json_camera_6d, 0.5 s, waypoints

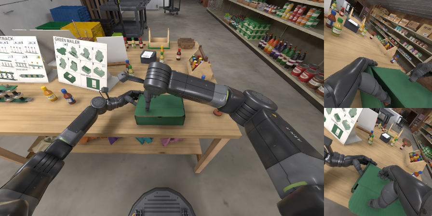R -62 -27 544, -19 68 71, 2 -72 69, 74, tips 16 3 124, 21 92 125, 4 92 126, -12 93 122, -28 94 107. L -102 -42 665, 95 28 11, -14 74 -66, 96, tips 19 10 123, 21 -106 124, 4 -106 125, -12 -107 122, -28 -105 102. Base. Head 0 46. Camera 1381, 0 -67 -75
{"right": {"position": [-0.062, -0.027, 0.544], "rotation": [-0.981, -0.147, -0.125, 0.019, -0.720, 0.694], "gripper": 0.074, "thumb": [0.016, 0.003, 0.124], "index": [0.021, 0.092, 0.125], "middle": [0.004, 0.092, 0.126], "ring": [-0.012, 0.093, 0.122], "little": [-0.028, 0.094, 0.107]}, "left": {"position": [-0.102, -0.042, 0.665], "rotation": [0.270, -0.617, -0.739, -0.137, 0.735, -0.664], "gripper": 0.096, "thumb": [0.019, 0.010, 0.123], "index": [0.021, -0.106, 0.124], "middle": [0.004, -0.106, 0.125], "ring": [-0.012, -0.107, 0.122], "little": [-0.028, -0.105, 0.102]}, "base": [0.000, 0.000, 0.000], "head": [0.000, 0.801]}

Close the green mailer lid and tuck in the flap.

{"right": {"position": [-0.063, -0.018, 0.548], "rotation": [-0.981, -0.138, -0.134, 0.019, -0.760, 0.650], "gripper": 0.077, "thumb": [0.015, 0.001, 0.124], "index": [0.021, 0.092, 0.125], "middle": [0.004, 0.093, 0.126], "ring": [-0.012, 0.092, 0.122], "little": [-0.028, 0.094, 0.107]}, "left": {"position": [-0.103, -0.040, 0.668], "rotation": [0.270, -0.611, -0.744, -0.138, 0.740, -0.659], "gripper": 0.096, "thumb": [0.013, 0.007, 0.123], "index": [0.021, -0.106, 0.124], "middle": [0.004, -0.106, 0.126], "ring": [-0.012, -0.107, 0.122], "little": [-0.028, -0.104, 0.102]}, "base": [0.000, 0.000, 0.000], "head": [0.001, 0.800]}
